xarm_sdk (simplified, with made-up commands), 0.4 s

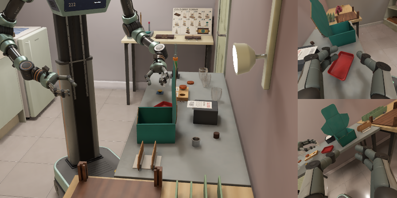R 369 -219 977, 81 53 -25, 44 -83 -35, 37, tips 0 -28 145, 12 27 146, -12 27 146. L 456 196 942, 66 -63 -41, -74 -64 -21, 45, tips 0 32 145, 12 -31 147, -12 -31 147. Base. Camera 1718 -710 1521, -76 52 -40, 57 82 -1
right.set_servo_cartesian([369.2, -218.7, 976.8, -125.6, -64.5, -23.6])
right.set_gripper_position(251)
right.move_thumb(0.0, -27.5, 145.2)
right.move_index(11.5, 26.8, 146.4)
right.move_middle(-11.5, 26.8, 146.4)
left.set_servo_cartesian([455.7, 195.8, 941.8, -153.0, -62.7, -73.6])
left.set_gripper_position(306)
left.move_thumb(0.0, 31.8, 145.3)
left.move_index(11.5, -30.8, 146.6)
left.move_middle(-11.5, -30.8, 146.6)
base.move(0.0, 0.0, 0.0)

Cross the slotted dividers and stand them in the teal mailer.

right.set_servo_cartesian([370.2, -219.8, 976.2, -125.5, -64.5, -23.7])
right.set_gripper_position(253)
right.move_thumb(0.0, -27.8, 145.2)
right.move_index(11.5, 27.1, 146.2)
right.move_middle(-11.5, 27.1, 146.2)
left.set_servo_cartesian([456.7, 194.7, 941.7, -153.1, -62.5, -73.5])
left.set_gripper_position(312)
left.move_thumb(0.0, 32.5, 145.8)
left.move_index(11.5, -31.1, 146.6)
left.move_middle(-11.5, -31.1, 146.6)
base.move(41.7, -90.8, 1.9)
